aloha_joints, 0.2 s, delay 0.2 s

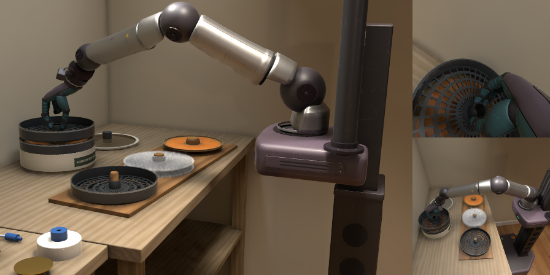R joints -18 63 -42 58 -126 -37 154, 787 -6 982, 0 -2 -100, 100 -4 0, 22, tips 15 26 125, 24 62 125, 7 63 126, -10 43 56, -22 41 51. Torso joints 723. Base. Camera -122 1390 1344, 29 -93 -24, -95 -31 2
[-0.309, 1.093, -0.735, 1.004, -2.206, -0.642, 2.693, 0.22, 0.015, 0.026, 0.125, 0.024, 0.062, 0.125, 0.007, 0.063, 0.126, -0.010, 0.043, 0.056, -0.022, 0.041, 0.051, 0.723, 0.000, 0.000, 0.000]

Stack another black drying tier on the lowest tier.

[-0.310, 1.110, -0.730, 1.007, -2.196, -0.624, 2.685, 0.07, 0.018, 0.050, 0.118, 0.022, 0.052, 0.122, 0.006, 0.051, 0.121, -0.010, 0.044, 0.056, -0.022, 0.041, 0.051, 0.723, 0.000, 0.000, 0.000]
